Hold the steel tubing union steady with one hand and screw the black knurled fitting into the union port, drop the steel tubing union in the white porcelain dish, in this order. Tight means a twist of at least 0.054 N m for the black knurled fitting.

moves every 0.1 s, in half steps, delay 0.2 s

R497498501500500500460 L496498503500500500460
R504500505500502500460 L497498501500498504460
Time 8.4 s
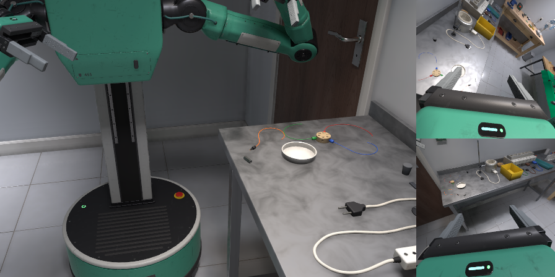C530 R424564440585549480485486402110e329615465 L540553496506556417414460468110e576595584

R516504509502504501460 L499500502499492513460
R535512515504510502478 L499504502500484530476
R557520520504514502500 L499508502502474547500
R577526526505520503500 L500510500503466561500
R590532531507524504500e577504485 L500512500504460571500
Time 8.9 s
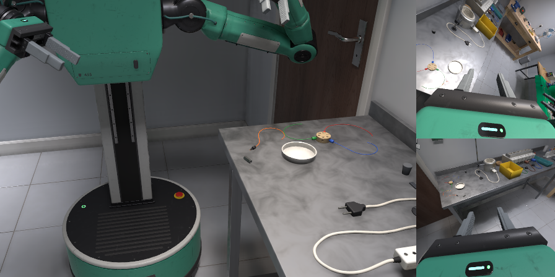C530 R432567443583551476479488403054e334615463 L540554496503557418428444459054e576596583

R595536534507526504500e589506487 L500514500504458575500
R595538534507524504500e592508494 L500514500506456576500
R594540533506524501500 L497512501508454577500
R592542532506526501500 L497512501510454576500
R591544534506526501500 L497512501512454577500
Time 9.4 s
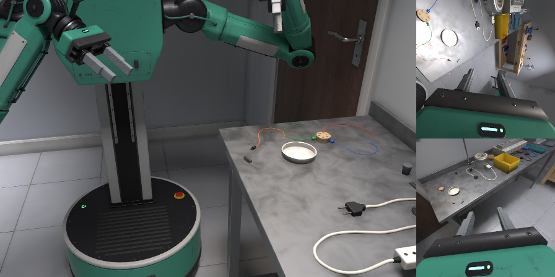C530 R457577451574555462459493409054e357616461 L540558496494560420498420440054e574600583

R589542533505524503500e581490501 L498512499513454576500
R589544533504524500500e562462486 L498514499514452574500
R587546532504524500500e552438476 L498512499517452573500
R586550531504524500500e557428479 L499512502519452574500
R586550531504524500500e567426486 L499512502520452572500
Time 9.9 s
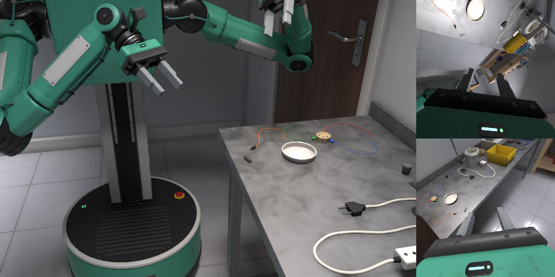C530 R482589459563559449439496421054e376610459 L540562495485563424570453447054e573604583

R587554532503524499500e576426494 L499512502522450572500
R588554530503524499500e585426503 L500512500522450572500
R587556529504524497500e591426513 L500512500525450571500
R585558528504522497500e594428524 L497512501526450569500
R576560523503520499500e587430529 L497512501529450568500
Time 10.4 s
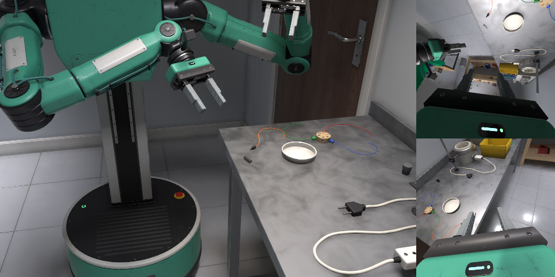C530 R506604467550560437423498437054e397590459 L541566495476565428597519484054e572606584

R562564516503516499500e574440531 L497512501529450568500
R544564503503510499500e552464526 L500512500530448566500
R527560492503506499500e529498518 L498512499532448566500
R513546489 L498512499535448565500
R504530493 L497512501536448563500
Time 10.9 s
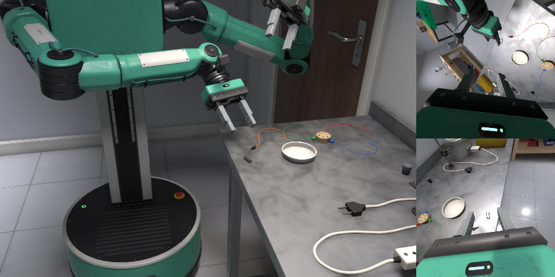C530 R521620470542560432415500447054e414579466 L541570495467566433563568537054e571606586

R499514497 L499512502538448564500
R498506499 L499512502539448562500
L500512500540448561500e499492515
R497498501 L500512500541448559500e499490518
L499512502543448558500
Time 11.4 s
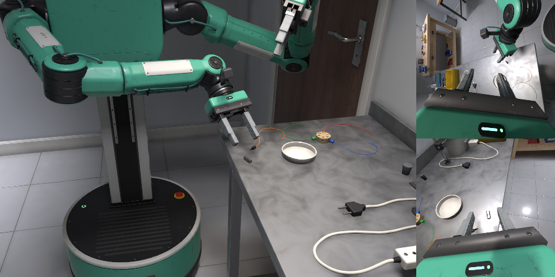C530 R522625469542560432415500447054e414581466 L542574494459567439494565576054e571605589

L499512502543448558500
L500510500542450553500
L499508502540456547500
L497506501533466536500
L497504501521478525500
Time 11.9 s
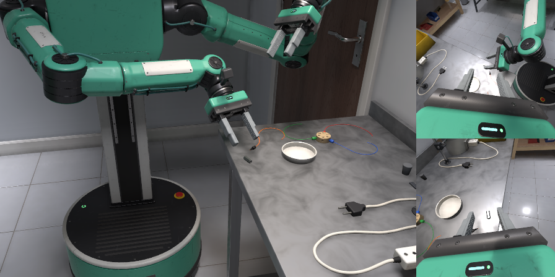C530 R522625469542560432415500447054e414581466 L542577494451567445436516576054e572603593

L499500502511488513500
hold
L496498503
hold
hold
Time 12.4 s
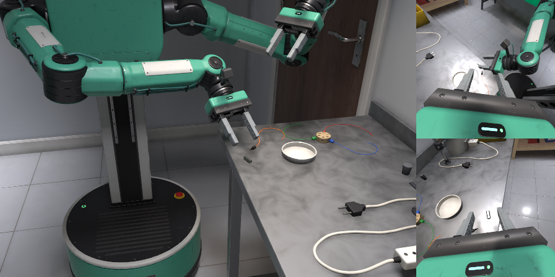C530 R522625469542560432415500447054e414581466 L542578494449567446428500569054e572602593

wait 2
R496496503 L496496503
hold
R496496503 L496496503
L496496503
hold
R499498502500500500472
R498504499
R500514496
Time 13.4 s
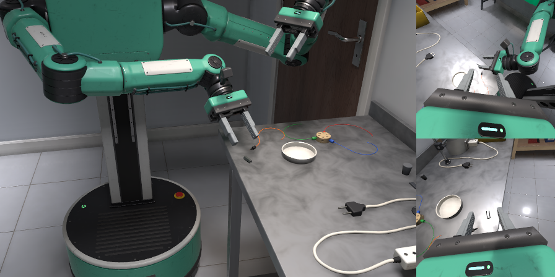C530 R522625469542560432415500447054e414581466 L542578494449567446428500569054e572602593

R502526488
R506536485
R505538487
R503534490498498499500
R500524496
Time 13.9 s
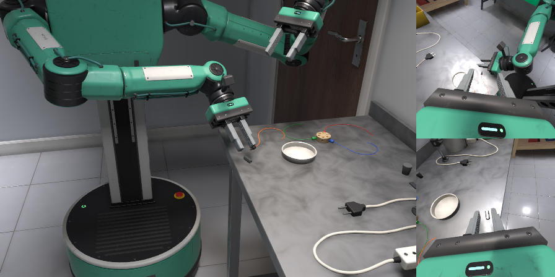C530 R523631466542560432415500447026e414585467 L542578494449567446428500569054e572602593

R496518498
R497510501
R497510501502500501500
hold
hold
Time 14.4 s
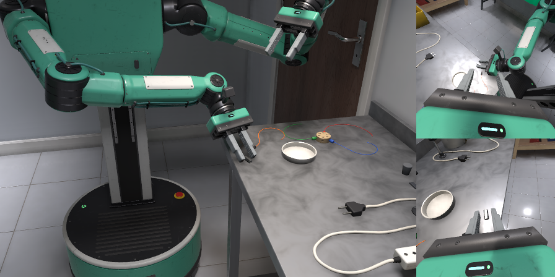C530 R524636465543559432416500446026e414587467 L542578494449567446428500569054e572602593

R496504503
R495498504502500501474
hold
hold
hold
hold
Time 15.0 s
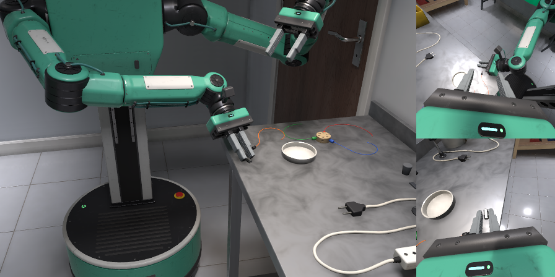C530 R523636465543560432416500446010e414587467 L542578494449567446428500569054e572602593

R497496501
hold
hold
hold
R499488502 L494506499
R499474502 L488516493
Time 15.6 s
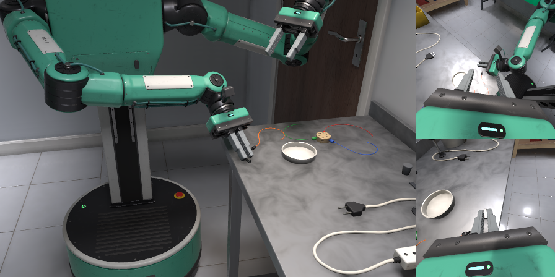C530 R523636465543560433416500446010e414587467 L542578494449567446428500569054e572602593

R499454502500496500500 L482534488
R499436502500492500500 L477552483
R502426505502482501500 L472570480
R504422509502470501500 L470584479
R508426511502454501500 L473590478
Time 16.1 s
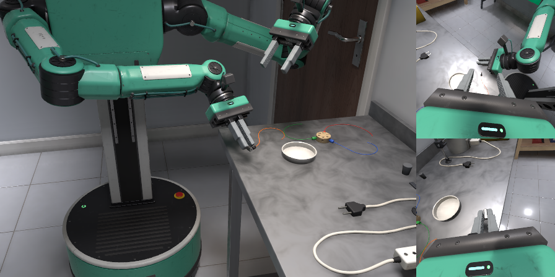C530 R524623466547561436419500441010e412580464 L538589490449567446428500569054e570606595

R510432515501442498500 L476590482
R510436515500438496500e439466466 L477588483
R509440516498436495500e443462471 L479584484
R509446516496436491500e447468476 L483570486
R508452518495436488500 L488558489
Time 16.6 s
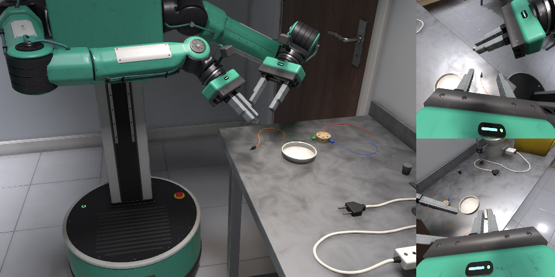C530 R527606469573560466457501410010e398570456 L532613485449567446428500569054e564615598

R507454517494436485500 L490538492500498500500
R504458518493438483500 L493524496
R503464515493446480500 L496510500
R503470511494456481500
R502480508496470486500
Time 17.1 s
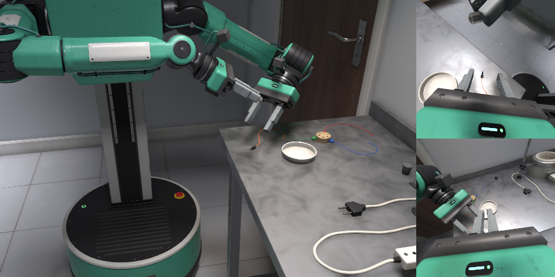C530 R529595473587548507510496401010e388562452 L530623483449567446427500569054e562618599

R501488507496480491500 L497496501
R497494505498490495500
hold
hold
hold
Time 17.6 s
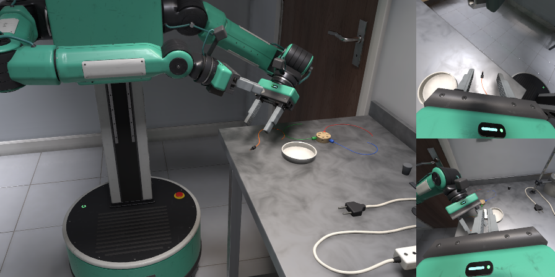C530 R529592474589542521526493404010e387568452 L530623482449567446427500569054e562618599

L496506498500500500471
L496514495
L494524490
L492532486
L491534488
L493530492
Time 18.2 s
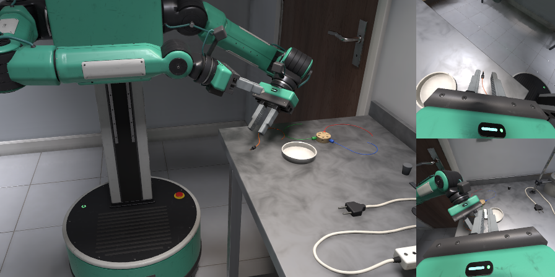C530 R529592474589542521526493404010e387569452 L529628481449567446427500569025e561619598

L496524495
L498518499
L497512501
L497506501
hold
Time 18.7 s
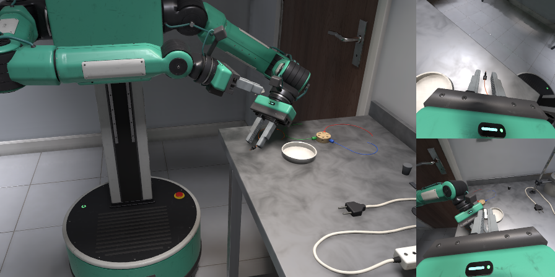C530 R529592474589542521526493404010e387569452 L528635479449567446427500569025e560622598

L499498502
hold
hold
L499500502
L499504502
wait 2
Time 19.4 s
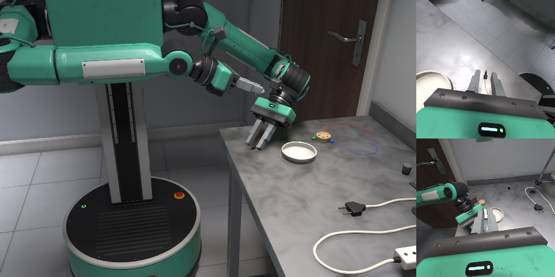C530 R529592474589542521526493404010e387569452 L528636479449567446427500569025e560622598

L497502501
L497504501
hold
L497506501500500500500
hold
R499498502
L497504501
L496502503
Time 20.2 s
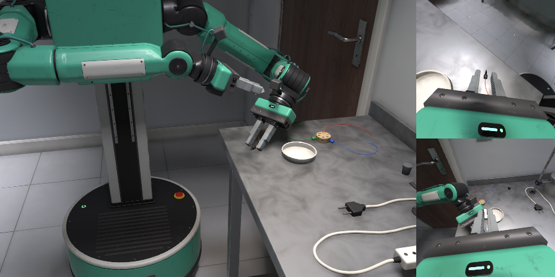C530 R529592474589542521526493404010e387569452 L528636479449566446427500569025e559622599

L495498502501500498475
hold
hold
hold
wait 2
R497498501494498499500 L499488502
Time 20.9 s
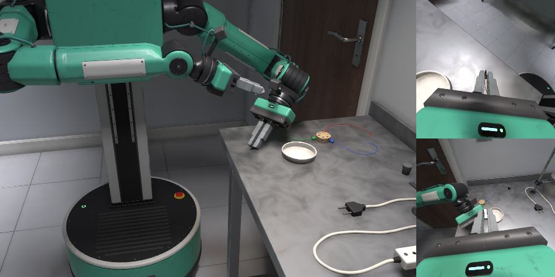C530 R529592474589542521526493404010e387569452 L528636479449567446427500569007e559622598

R497500501490496497500 L499478502
R495502502484494496500e500500500 L499460502500500500500
R496504500476492494500 L499444502502500501500
R496506500467488493500 L507428504505504503500
R496508500464486491500 L515420506511506506500
R496508498462486490500 L526414507516510509500
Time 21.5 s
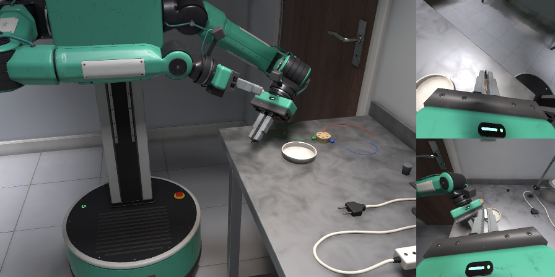C530 R529593473589542519530478407010e387568452 L528627479449567447427499569007e563617596

R494508499461486492500 L532414508521514512500
R496506500467488493500 L542416511526516514500
R496504500473490495500 L545420513530518516500
R497502501481494497500 L538434510528516515500
R496500503489496499500 L529450505524512511500
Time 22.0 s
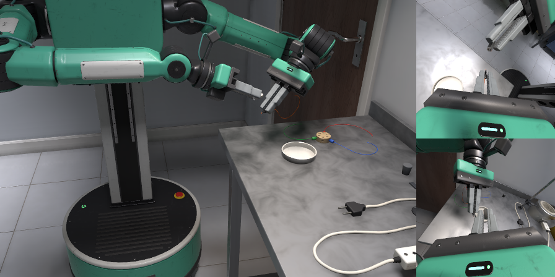C530 R529596473590541517538448424010e386568452 L537605481437569466437479574007e575596586

R496498503496498500500 L517464502518510508500
R496498503498500499500 L500474496515508506500
L484486487509504505500e501514453
Re502498501 L471496482504502502500e498524462
L470498484e496524466
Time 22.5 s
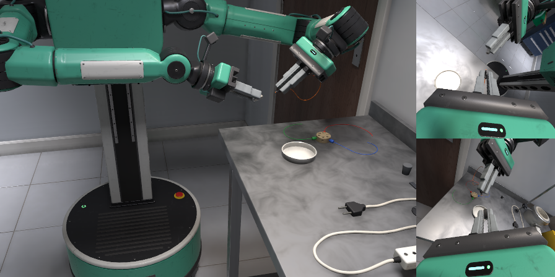C530 R528596473590541516539442429010e386568451 L542595481428568485447460575007e579585578

L476498489
L487500495
hold
hold
L497498501
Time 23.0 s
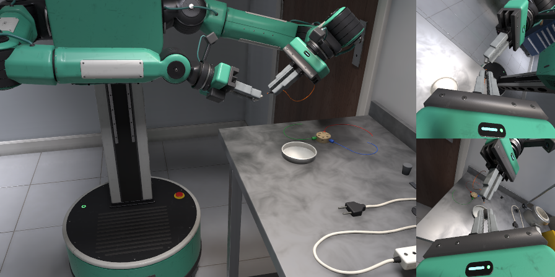C530 R528596473590541516539442429010e386567451 L537595477427567487448459575007e578589572

hold
hold
hold
hold
hold
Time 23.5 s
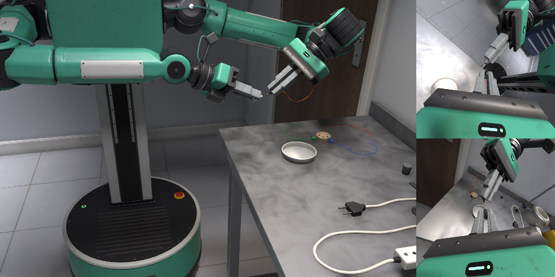C530 R528596473590541516539442428010e386567451 L537595477427567487448459575007e578589572

L496498500
L492498498
L489500496
L486500492
L488498493
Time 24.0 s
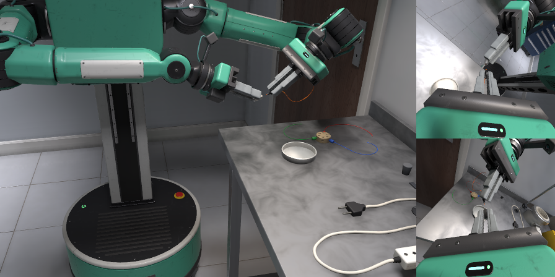C530 R528596473590541516539442428010e386567451 L536595476427567487448459575007e578590571

L491498495
L494500499
hold
hold
hold
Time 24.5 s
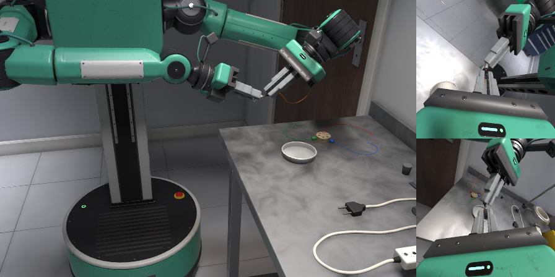C530 R528596473590541516539442428010e386567451 L534596474427567487448459575007e578592569

L497498501
L496498500
L492498498
L489498496
L489498496
L489498496
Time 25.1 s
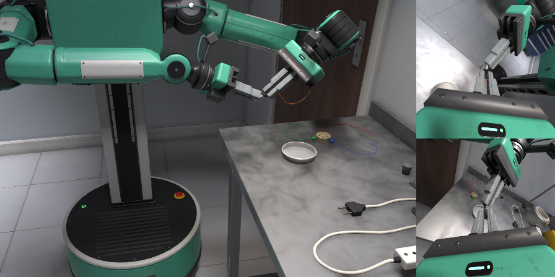C530 R528596473590541516539442428010e386567451 L533596474427567487448459575007e577593568

L491500500496500498500
L493500501490500492500
R500496504 L493498501482502488500
L495498502475504484500
L494498503469504481500
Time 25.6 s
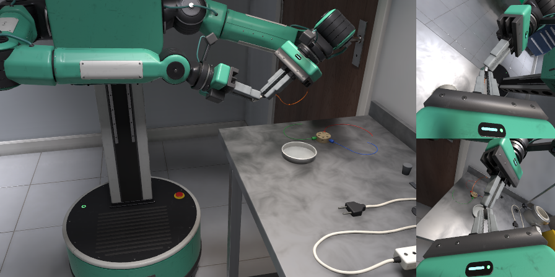C530 R528596472590541516539442428010e386567451 L532596473430569484447464577007e577593568

L494500503468504480500
L494500503468504480500
L495500502469504481500
L495500502475504484500
L494500503482504488500
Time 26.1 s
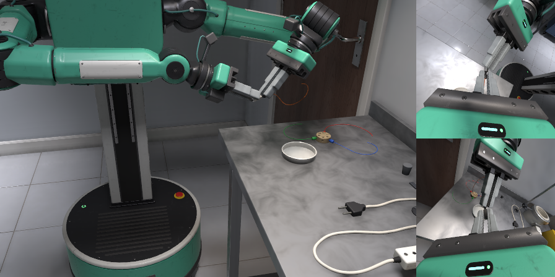C530 R528596472590542516539442428010e385567451 L532596473443574464446499584007e579584580

L495500502489502494500
hold
hold
hold
hold
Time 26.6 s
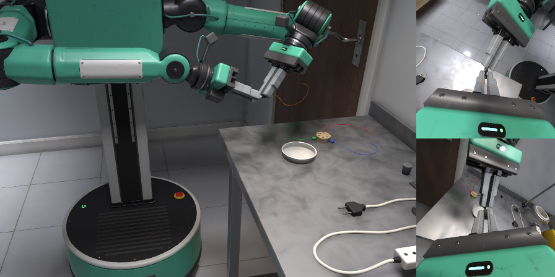C530 R528596472590542515539442428010e385567451 L532596473447574458447509584007e579583583

L497498505
L499498506
L502500508
L503498506
L502498505
L500498504
hold
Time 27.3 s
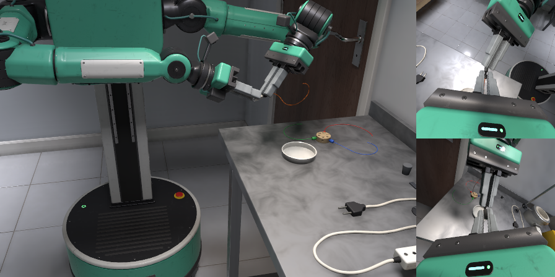C530 R529596473590542516539442429010e386567452 L533596474446573458447509584007e578585584

hold
L498498504
L496498503500500500519
hold
L496498503
hold
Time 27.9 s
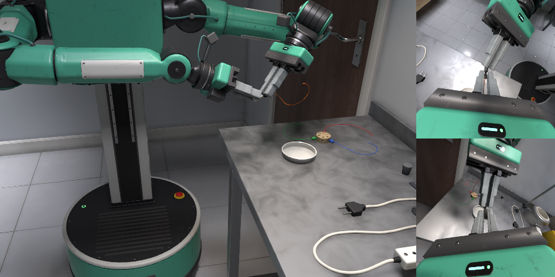C530 R528596472590541516539442428010e386567451 L532596474446573458447509584027e578585584

hold
L499498502498500504500
L499498502492502510500
L496500503488502518500
L496500503484504525500
L499500502479504534500
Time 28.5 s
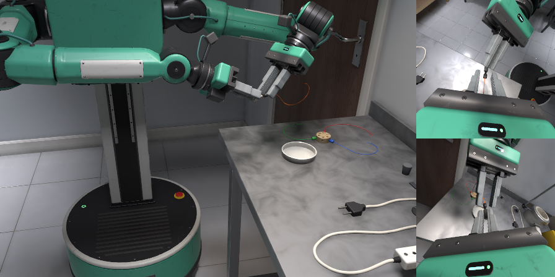C530 R528596472590541516539442428010e386567451 L532596474442569456447510584026e576593584

L499498502475504541500
L499498502473504545500
L499498502472506542500
L499498502475504537500
L497498501480504532500
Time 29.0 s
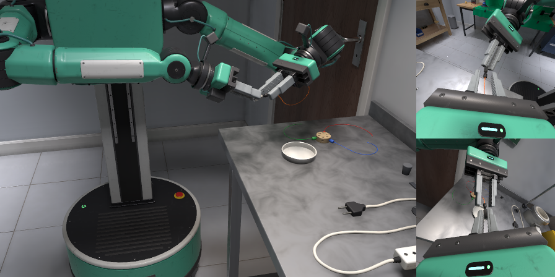C530 R528596472590541516539442428010e386567451 L533596474424540448447509584026e567615586

L496496503485502524500
L496498503491502513500
L499498502496500507500
hold
L497498501500500500500
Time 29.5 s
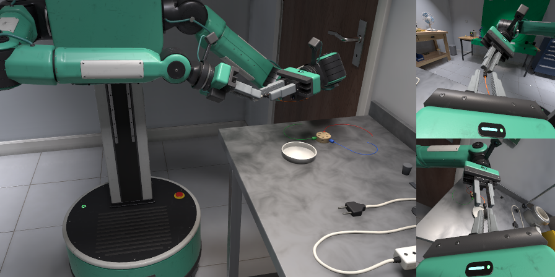C530 R528596472590541516539442428010e386567451 L533596474416510446447510584026e556632584

L496496503
hold
hold
L497498501538496523500
L497498501573492547500
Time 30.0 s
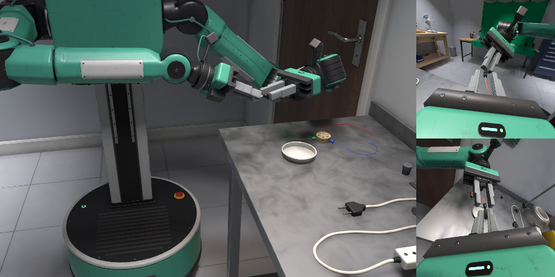C530 R528596472590541516539442428010e386567451 L533596474416509446447509584026e556632584

L496500503590490556500
L496500503585490553493
L496498503554494534500
L497496501520498513493
L497498501502500501493
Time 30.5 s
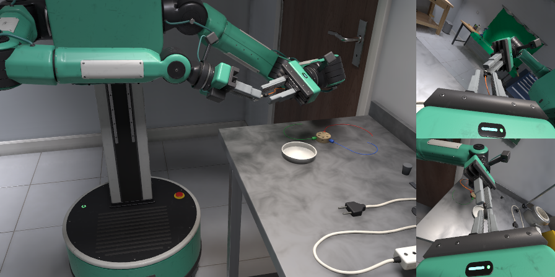C530 R528596473590541516539442429010e386567451 L533597474416509446451445567023e563621590

L497498501498500499493
L496498503500500500495
L496496503500500500497
hold
L499498502492502493497
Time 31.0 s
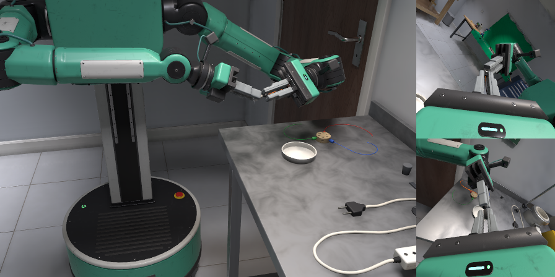C530 R528596473590541516539442429010e386567451 L533597474416509446454436561008e564619591

L499498502460504473500
L499498502424508451500
L496496503403512440500
L497496501399512438500
L497498501400512436500
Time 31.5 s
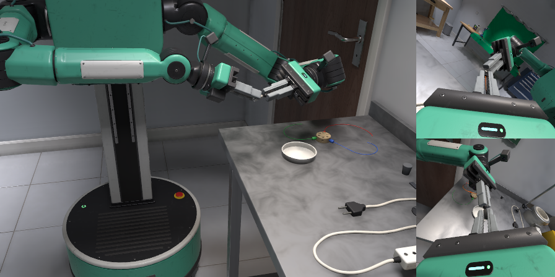C530 R528596473590541516539442428010e386567451 L533597474416510446446475580007e558628586

L498498504400510436500
L498498504399512438500
L497496501401512439500
L497496501400512436500
L498498504400512436500
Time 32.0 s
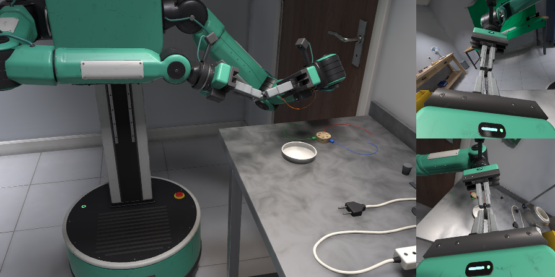C530 R528596473590541516539442428010e386567451 L533597474416509446464565567007e549639577

L498498504400512436500
L499498502402512437500
L499496502400512436500
L499496502400512436500
L498498504400512436500
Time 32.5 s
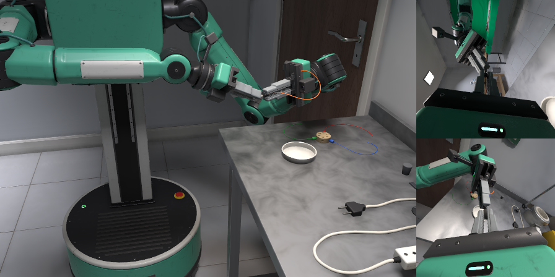C530 R528596473590541516539442428010e386567452 L533597474416510446525594478007e538648564

L498498504400512436500e482508474
L496498503402512437500e493502487
L499496502402512437500e498500492
L499496502400512436500e503498499
L499498502400512436500e503500499
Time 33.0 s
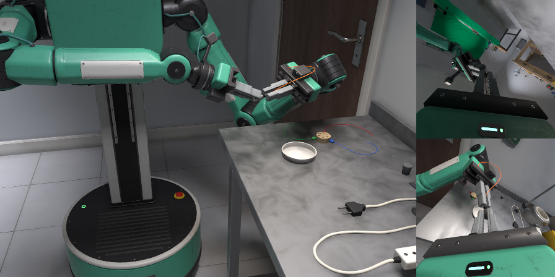C530 R528596473590541516539442428010e386567452 L532597474416509446555517418007e533651558

L498498504400512436500e505498503
L498498504400510436500
L496496503400510436500e502498501
L497496501400512436500e503498499
L499498502402512437500e510496508
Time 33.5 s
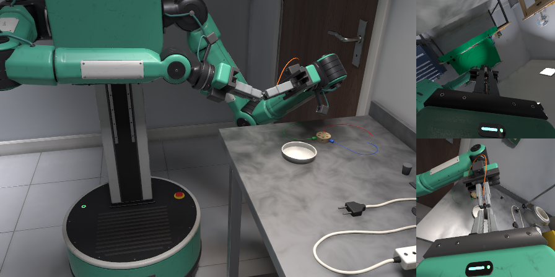C530 R529596473590541516539442429010e386567452 L532597474416509446527421445007e533651558

L499498502408510443500e499500497
L498498504441506463500
L496496503476502485500
hold
hold
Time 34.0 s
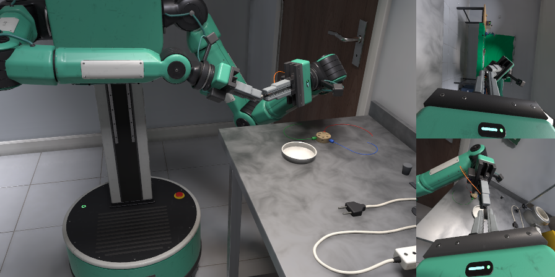C530 R528596473590541516539442429010e386567452 L532597474416509446482402511007e533651558

L499498502500500500509
hold
hold
hold
L497498501507500504500
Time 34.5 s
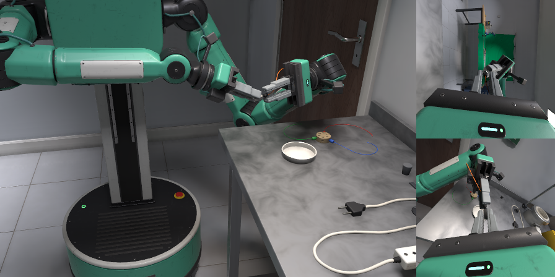C530 R528596472590541516539442428010e386567452 L532597474416509446482402511016e533651558

L497498501541496525500
L498498504576492549500
L498496504594490561500
L498498504598488563500
L499498502601488562500
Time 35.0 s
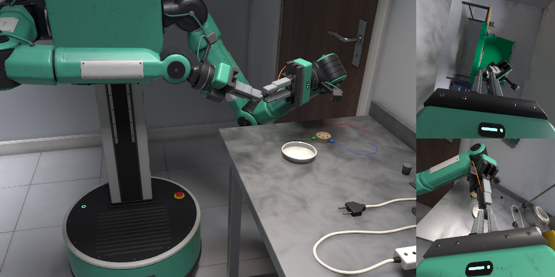C530 R528596472590541516539442429010e386567452 L532597474416509446505403475016e537649563

L497498501601490562500
L497498501600490564500
L496498503598488563500
L498498504599488561500e541462545
L496496503601488562500
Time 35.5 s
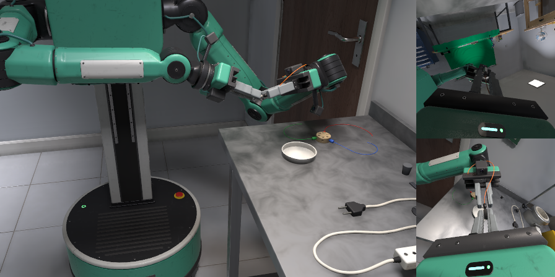C530 R528596472590541516539442428010e386567452 L532597474416509447550476417016e546643574

L497498501600488564500
L497498501598488563500e541452538
L499498502598490563500
L498498504600490564500
L498498504600488564500e543434535
